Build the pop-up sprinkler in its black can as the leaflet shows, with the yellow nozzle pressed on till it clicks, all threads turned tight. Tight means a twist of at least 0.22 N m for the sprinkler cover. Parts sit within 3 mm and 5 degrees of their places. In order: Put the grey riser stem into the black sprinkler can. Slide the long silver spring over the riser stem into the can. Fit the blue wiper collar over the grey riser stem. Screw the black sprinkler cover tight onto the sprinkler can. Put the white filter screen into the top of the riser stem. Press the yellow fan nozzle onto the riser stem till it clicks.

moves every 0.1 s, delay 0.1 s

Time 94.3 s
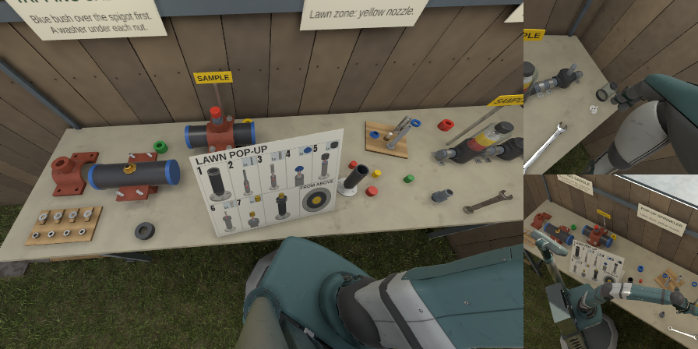C561 R694568302500600500591500540096t515488623i521606624m504606625e590538253

hold
Rm500498500
Ri498500500m500481499
Ri496500500m500456485
Ri495500500m501444462
Rm502458456
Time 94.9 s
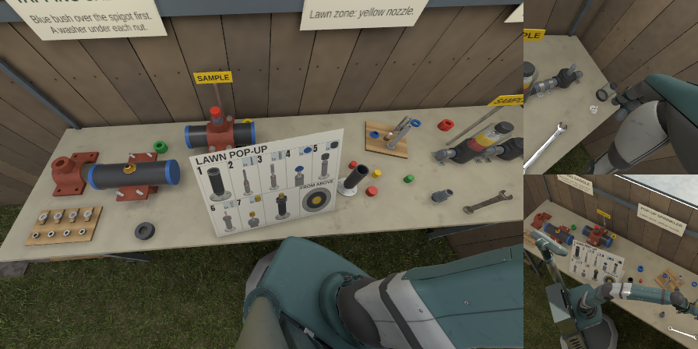C561 R693568302500600500591500540081t515488623i518606624m504562610e590538253

Ri498500500m502481468
hold
Rm501498493
Rm500500495
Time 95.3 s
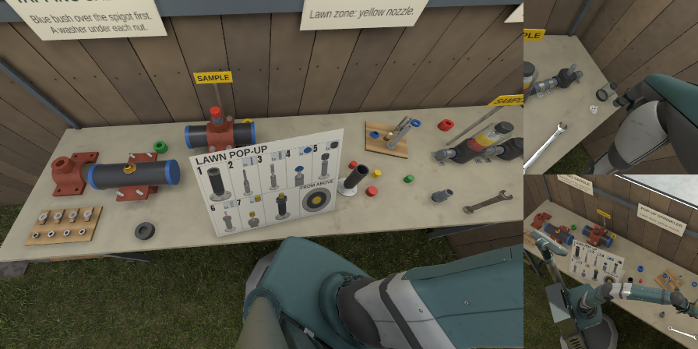C561 R693568302500600500591500540072t515488623i516605624m506543578e590538253

B500500502
B500500507
B500500514
B500500522
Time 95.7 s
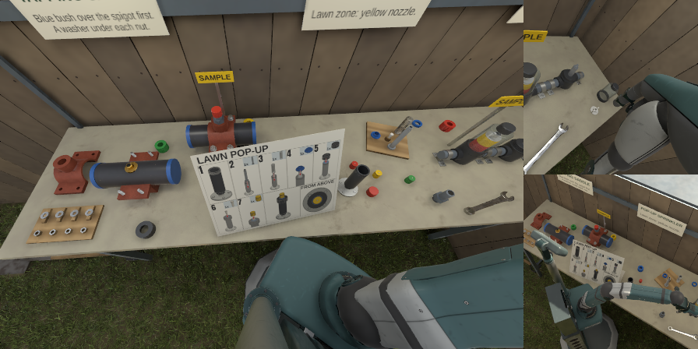C561 R693568302500600500591500540072t515488623i516605624m506544574e590538253

R499500501 B500500529
B500500536
B500500542
B500500549
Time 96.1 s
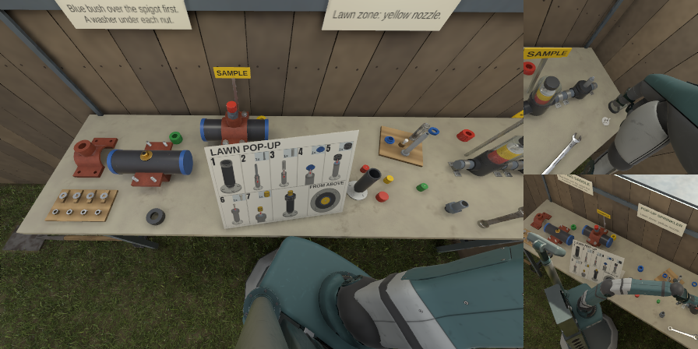C561 R693568302500600500591500540072t515488623i516605624m506544574e590537253

B500500555
R500500501 B500500560
B500500564
B500500569
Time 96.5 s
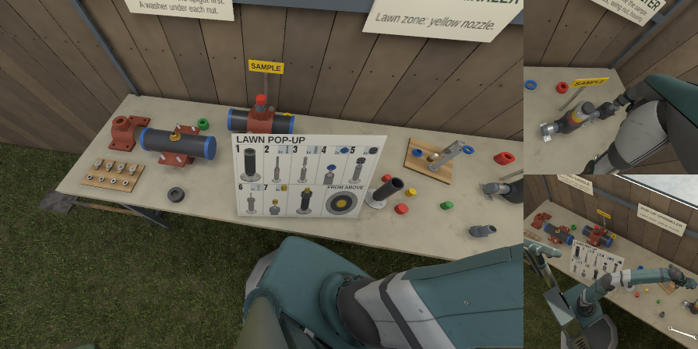C561 R693568303500600500591500540072t515488623i516605624m506544574e590538253

B500500574
B500500578
R499500501 B500500581
B500500583
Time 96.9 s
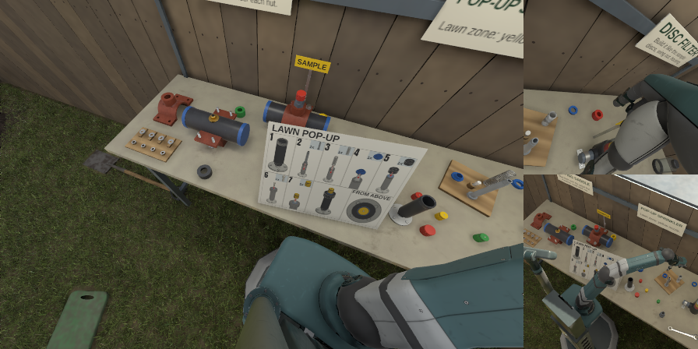C561 R693568303500600500591500540072t515488623i516605624m506544574e590538253

B500500585
B500500585
B500500586
B500500587
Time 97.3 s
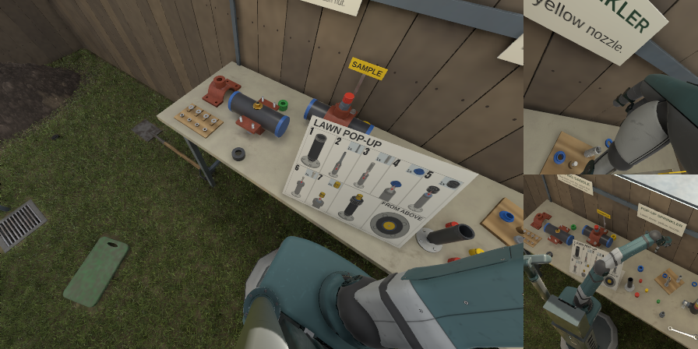C561 R693568303500600500591500541072t515488623i516605624m506544574e590538253

B500500587
B500500585
B500500582
B500500581
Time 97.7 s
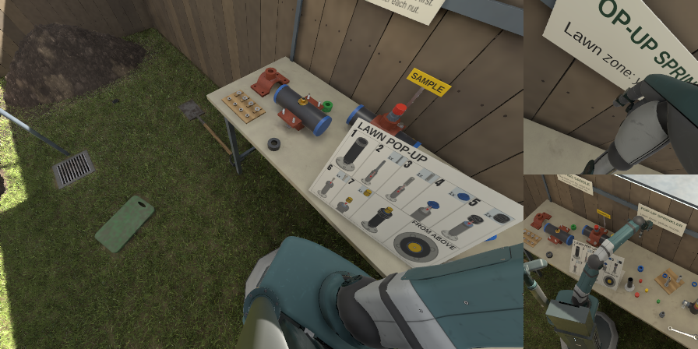C561 R693568303500600500591500541072t515488623i516605624m506544574e590538253

B500500578
B500500574
B500500570
B500500565
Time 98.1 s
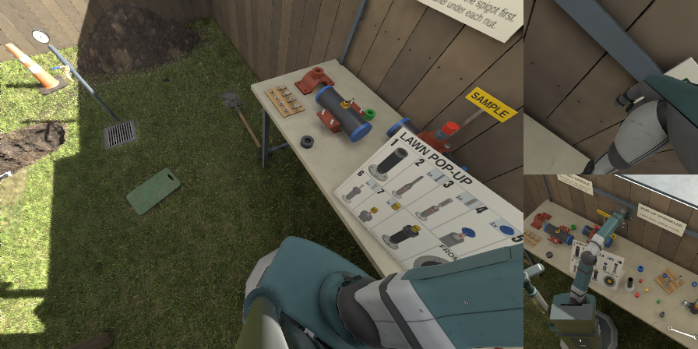C561 R693568303500600500591500541072t515488623i516605624m506544574e590538253

R500499500 B500500560
B500500554
R500500499 B500500548
B500500542
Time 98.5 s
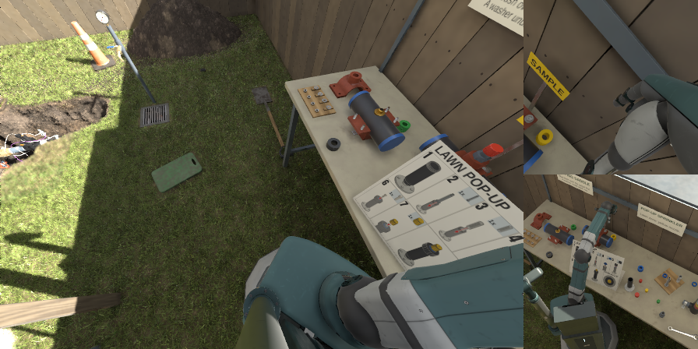C561 R693568302500600500591500540072t515488623i516605624m506544574e590538253

B500500536
R500500500 B500500529
B500500522
B500500515
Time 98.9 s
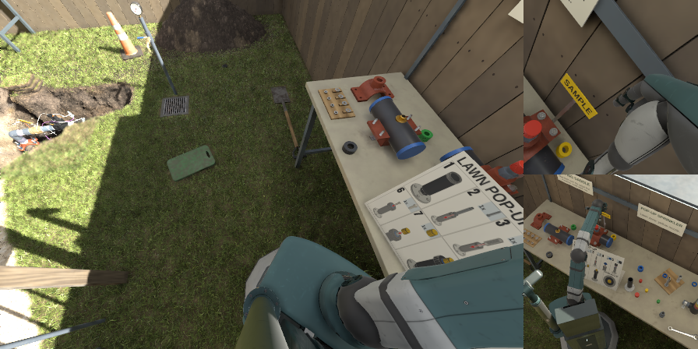C561 R693568302500600500591500540072t515488623i516605624m506544574e590537253

R501500499 B500500508
B496500502
B485500500
B471500499
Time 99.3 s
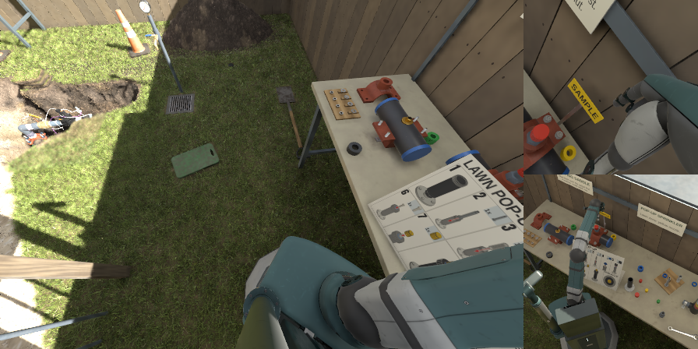C561 R693568302500600499591500540072t515488623i516605624m506544574e589538252

B457500500
B447500500
B441500500
B439500500
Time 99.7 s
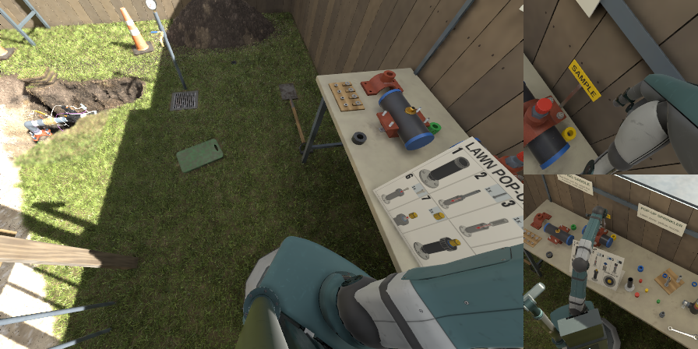C561 R694568302500600500591500540072t515488623i516605624m506544574e590538253

B441500500
B448500500
B458500500
B470500500
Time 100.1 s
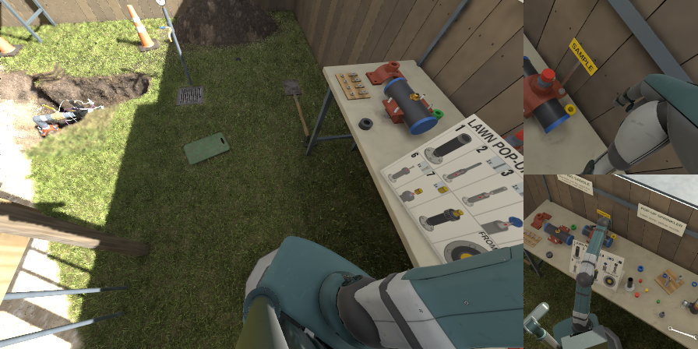C561 R694568302500600500592500540072t515488623i516605624m506544574e590538253

B485500500
B496500497
B501500491
B501500481
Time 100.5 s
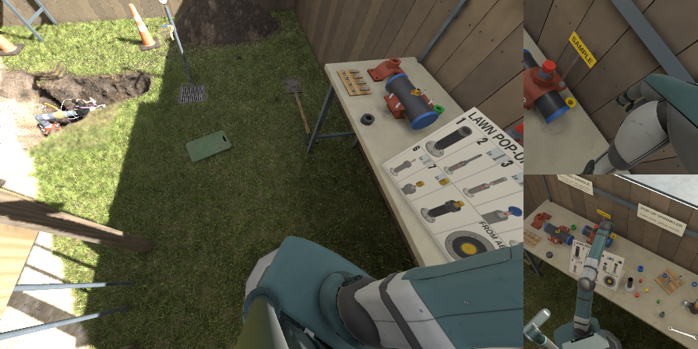C561 R693568302500600500591500540072t515488623i516605624m506544574e590537252

B500500471
R500500499 B500500462
B500500455
R501500499 B500500448
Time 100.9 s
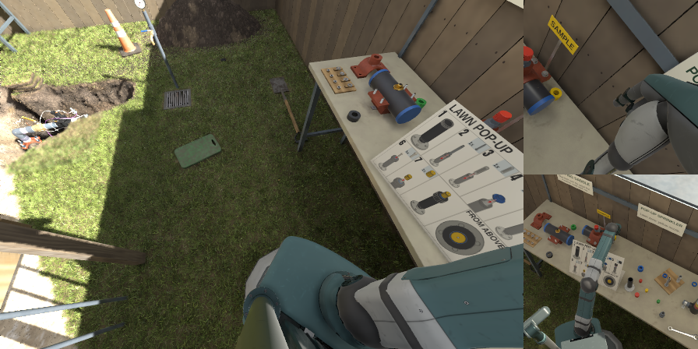C561 R694568302500600500592500540072t515488623i516605624m506544574e590537252

B500500441
B500500434
B500500428
B500500424
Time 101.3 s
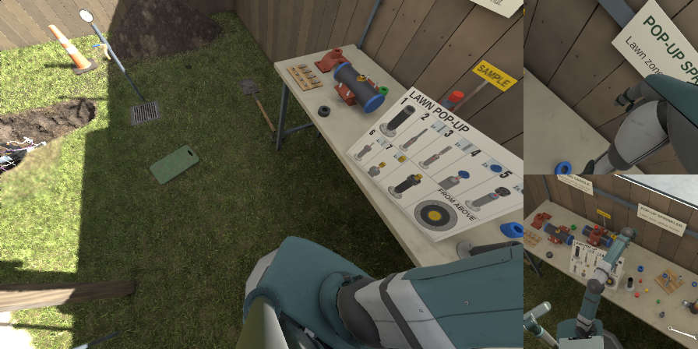C561 R694568302500600500592500540072t515488623i516605624m506544574e590538252

R500500499 B500500421
B500500418
B500500416
B500500416
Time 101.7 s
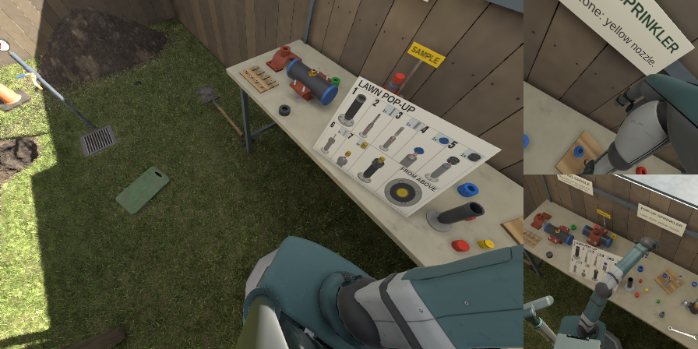C561 R694568301500600500592500540072t515488623i516605624m506544574e590538253

B500500416
B500500417
B500500420
B500500424
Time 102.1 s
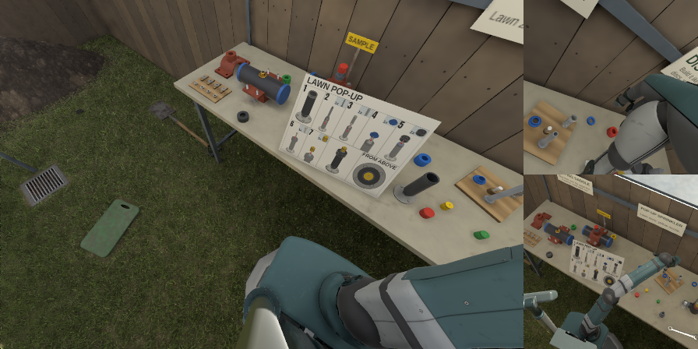C561 R694568302500600500592500540072t515488623i516605624m506544574e590538253

B500500428
B500500434
B500500440
B500500446
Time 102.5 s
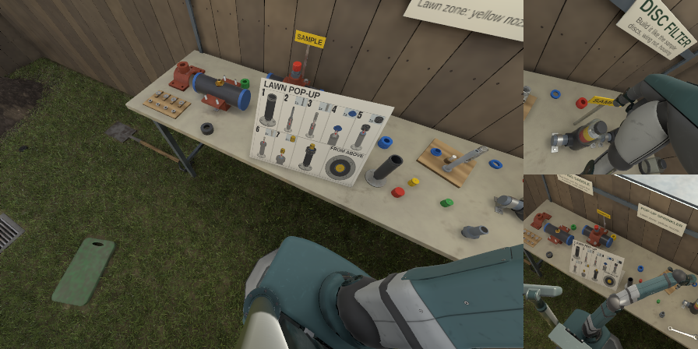C561 R694568302500600500592500540072t515488623i516605624m506544574e590538253

B500500454
R500500500 B500500462
B500500471
R499500501 B500500479
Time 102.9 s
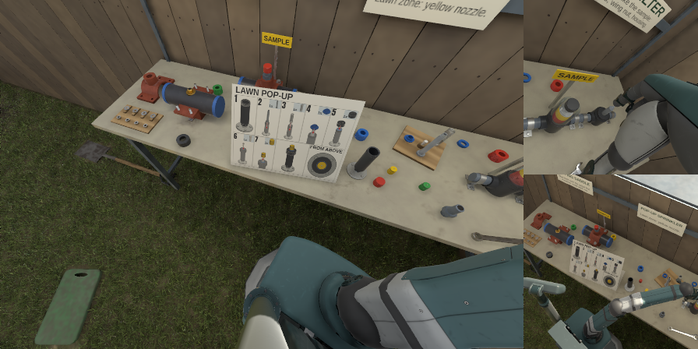C561 R694568302500600500592500540072t515488623i516605624m506544574e590538253

B500500489
R499499501
hold
hold
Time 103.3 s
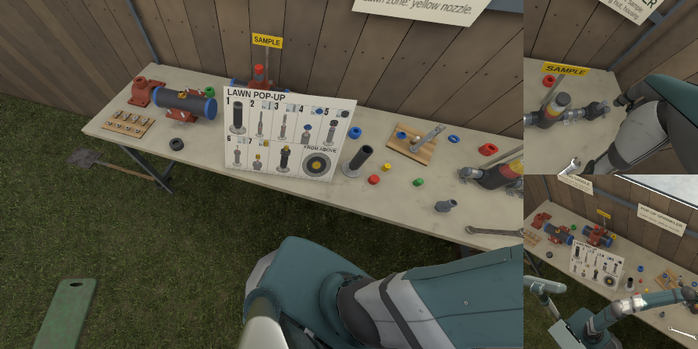C561 R693568302500600500591500540072t515488623i516605624m506544574e590537253

hold
R497502507499497499500t500504501i499496501
R493504516498493498500t500512501i499489501
R489511525496488496500t500512501i500489501
R487519530496486495500t500513500i500487500
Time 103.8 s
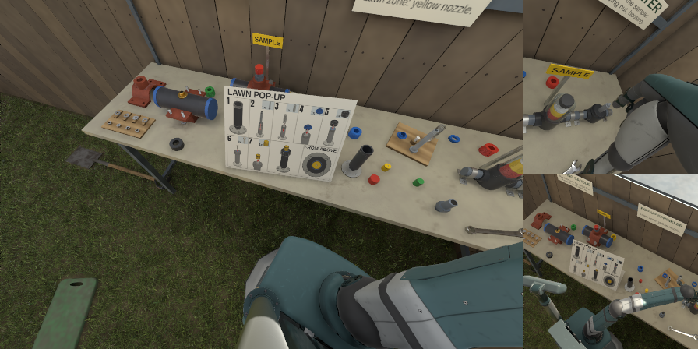C561 R692569306502600498588499547060t515495624i515597625m506544574e588537254

R485524533496485495500t500512500i500487500
R484526534495484494500t500513500i500487500
R484527534495484494500t500514500i500487500
R484528534496485494500t500507500i500494500
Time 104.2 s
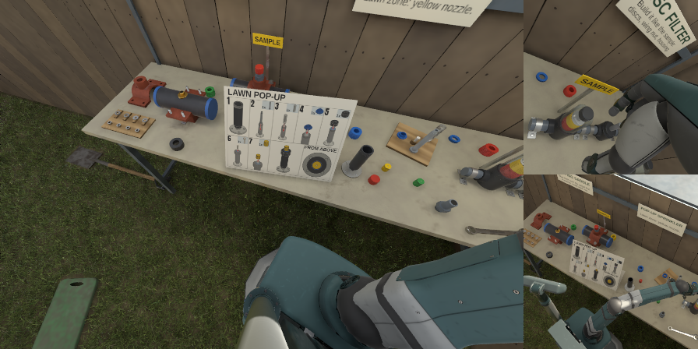C561 R686579320512599492575496566037t515510624i515582625m506544574e585536257

R484528534496485494500t501523496i502478496m500500497
R484529535496485494500t500502500i500498500m500499500
R484530535496485494500t500501500i500498500m500500501
R483530535496485493500t499493502i499508502
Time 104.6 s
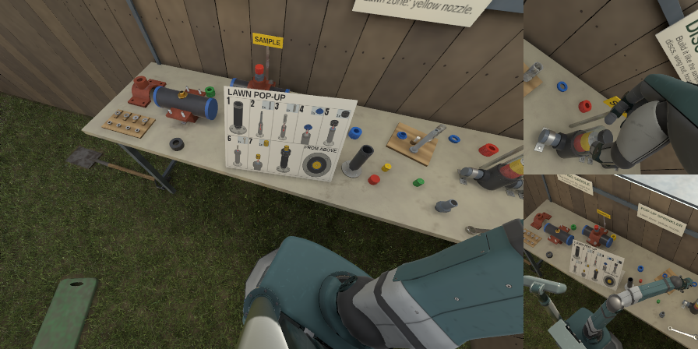C561 R680591333523597489559495581017t516524623i516569624m506543573e584537261

R483530535496485493500
R483531534496485493500t500498500
R483532535496485493500i500501500
R482532535496485492500
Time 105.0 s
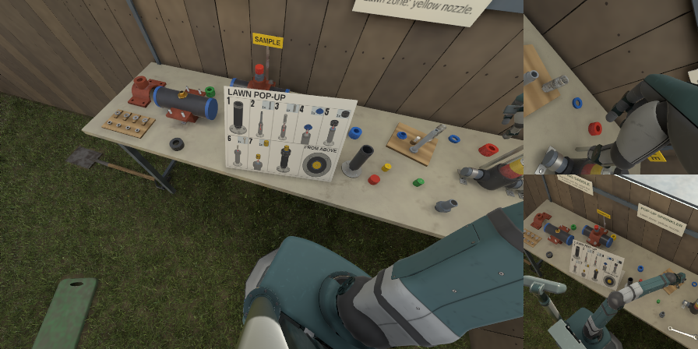C561 R674604348535593490539496592025t515519625i515574626m506544575e584539267

R482533535497485492500
R483533535497485492500
R483531534497486492500
R484529532497487493500
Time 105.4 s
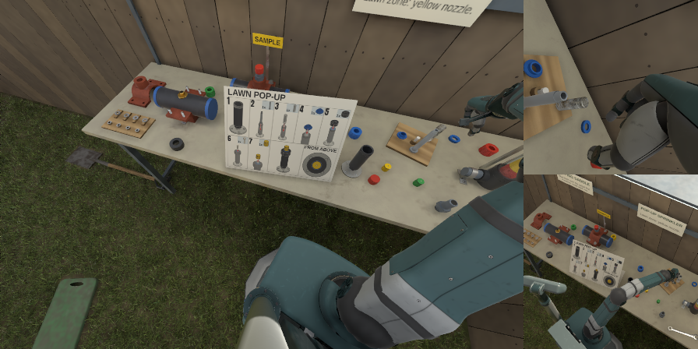C561 R668618362547588494517498599026t515519624i515575626m506544575e586544275

R487523525498490494500
R491516517499493496500
R495507509
R498502503
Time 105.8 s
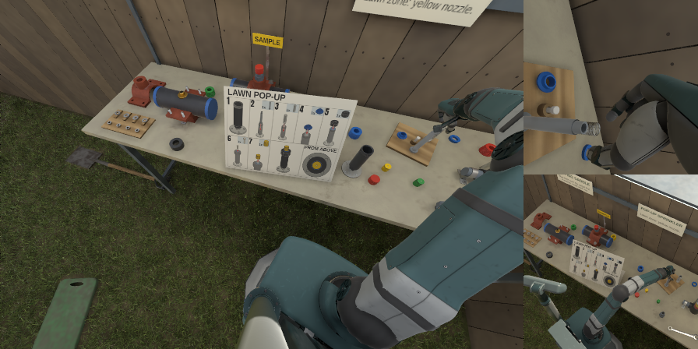C561 R663627372555584498504500600026t515519624i515575626m506544575e586547280

R499500500500500500500
hold
R499499500
R496496497
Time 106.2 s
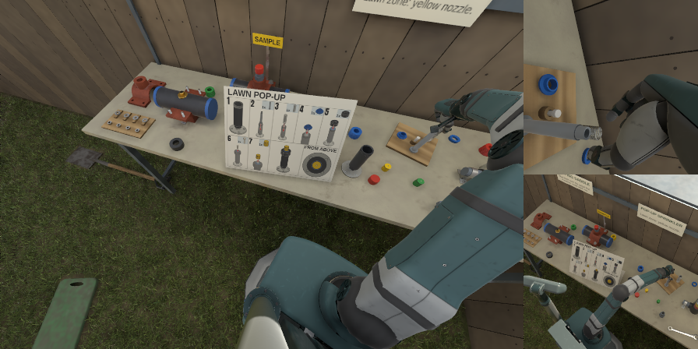C561 R663627372555584498504500600026t515519624i515575626m506544575e586547280

R492493494
R489491492500499500500
R490491493
R494494495
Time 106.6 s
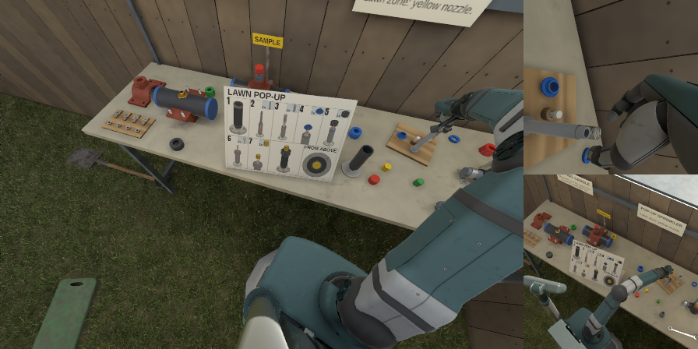C561 R660624369555584498503500600026t515518624i515575626m506544575e583544276

R498498498
hold
hold
hold
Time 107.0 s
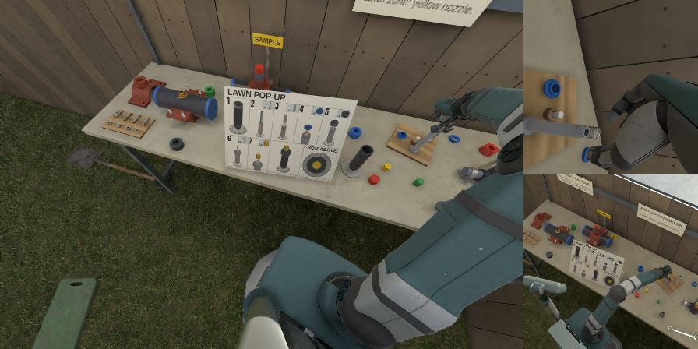C561 R659623369555584498503500600026t515518624i515575626m506544575e583543276

hold
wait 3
R501506499t500505500i500495500
R501512499
R500516500t500505500i500495500
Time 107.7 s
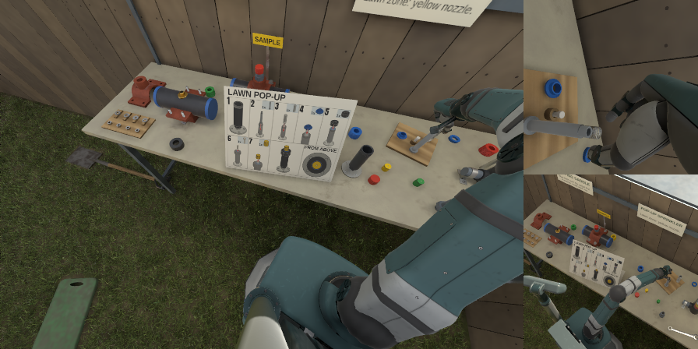C561 R659625368555584498503500600021t515522624i515571626m506544575e583544276

R500517500t500504500i500494500
R500515500t500503500i500495500
R500512499t500504500i500494500
R500507500t500504500i500494500
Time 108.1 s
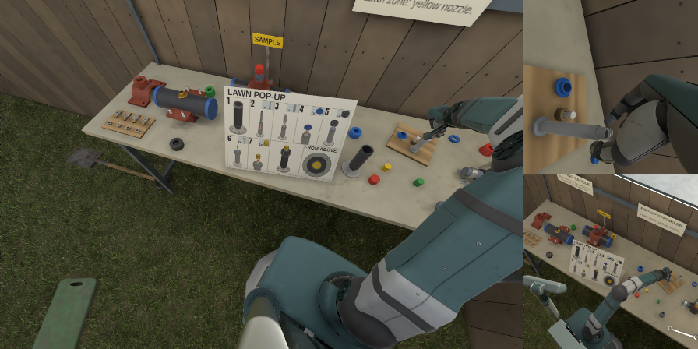C561 R659632368555584498503500600014t515526624i516566626m506544575e585545278

R500504500t500504500i500494500
Rt499504500i500494500
Rt500504500i501494500
Rt500499500i500497500
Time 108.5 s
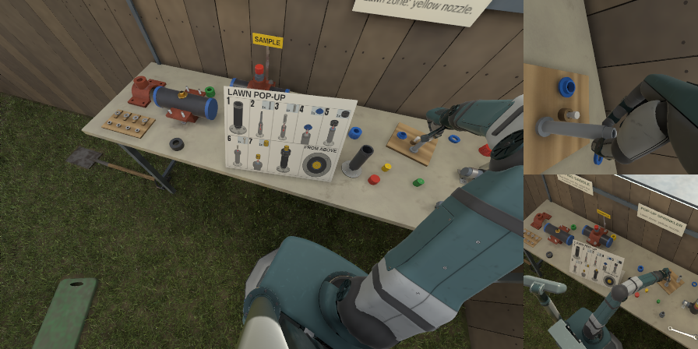C561 R659633368555584498503500600008t515529625i516560626m506544575e585546279

Rt501504499i501495498m500500499
Rt501508498i501492497m500500497
Rt501512497i502490496
Rm500500497
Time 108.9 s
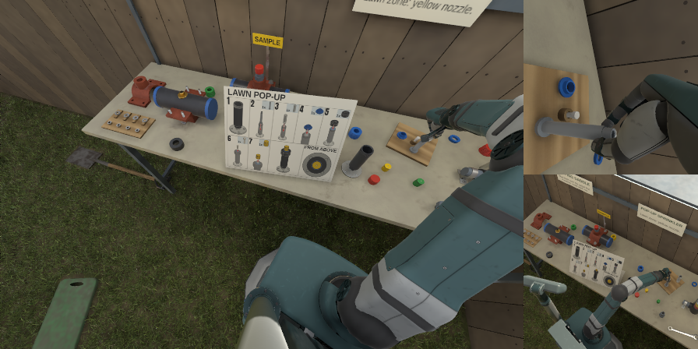C561 R659633368555584498503500600006t515529624i516558625m506544572e585546279

Rt501512497m500500497
R499498500i501490497m500500497
R497490499m500500497
R493480498500499500500t501508498i501493498m500500497
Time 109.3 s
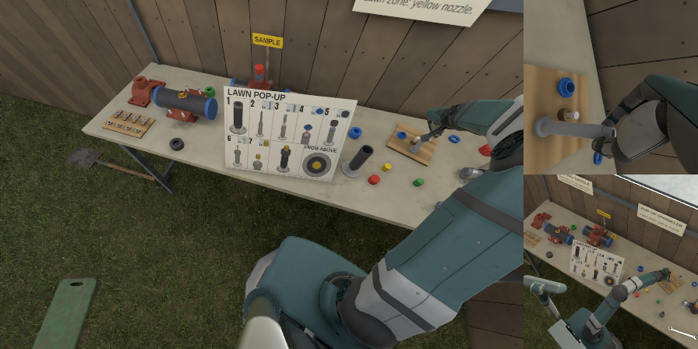C561 R658631368555584498503500600006t516530624i516558626m506544569e584545278

R480473494500498500500t500504499i501495499m500500497
R466471490500496500500m500500497
R457471488500495500500m500500499
R454472487500494500500t500506499i500493498
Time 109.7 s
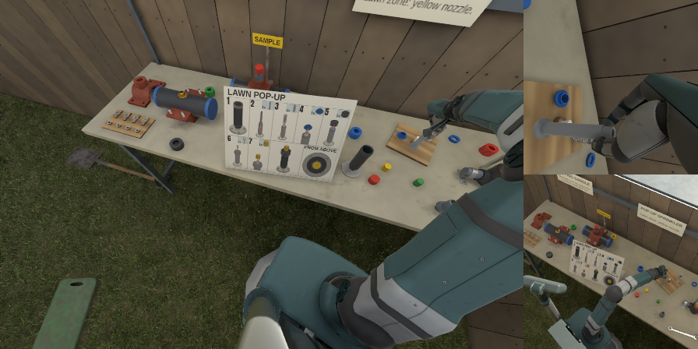C561 R646619365555583501498500600007t516530624i516559626m506544566e575537269

R452474487500494500500t501507498i501492497
R450475486499494501500t500509498m500500498
R450476486499493501500t501510498i502491497m500501498
R450476486499493501500t501511497i502490497m500501498
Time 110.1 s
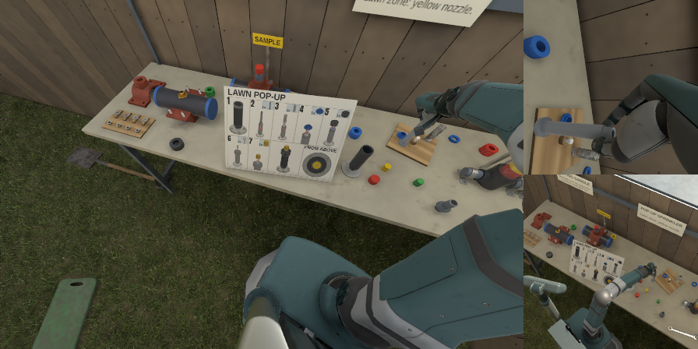C561 R626609359555583507488500599006t516530624i516558626m506544565e563530256

R449477487500492501500m500501498
R449479487500492500500i501489496
R450481487500491500500
R453483488499491501500
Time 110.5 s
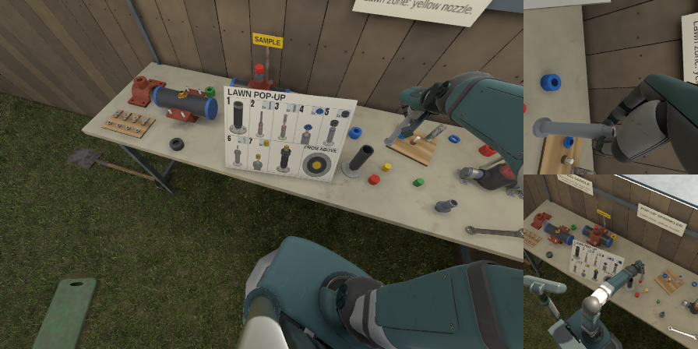C561 R605600353554583513476500597006t516531624i516558626m506545563e554527241

R462489491499493501500
R473495494499495501500
R486499497
Rt500507498i501493498
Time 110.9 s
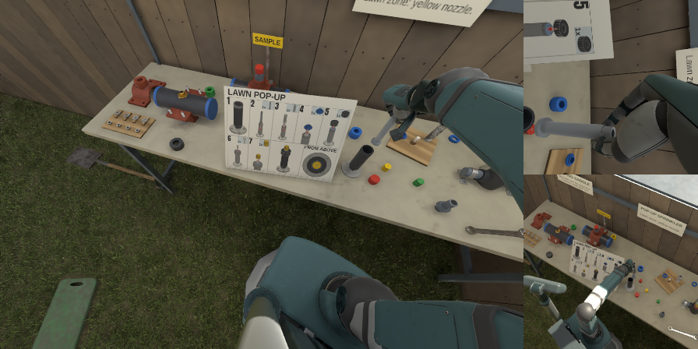C561 R593597350552584516469501595006t516530624i516558625m506545563e552527234

Rt500505499i501496499m500499501
Rm500499502
Rm500499503
hold
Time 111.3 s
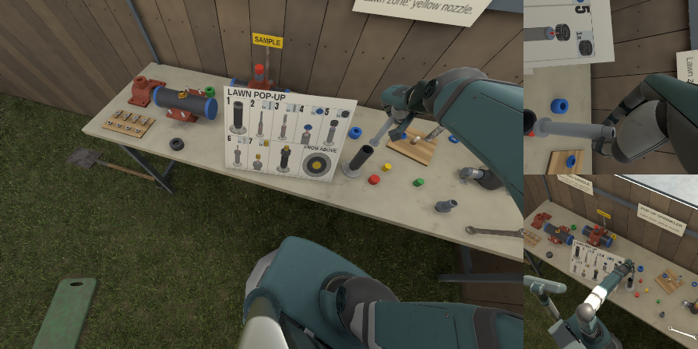C561 R593597350552584516469501595007t516530624i516558626m506544565e552527234

R498500498501500500500
R495502494
R494503491501500501500
R494503490501500501500
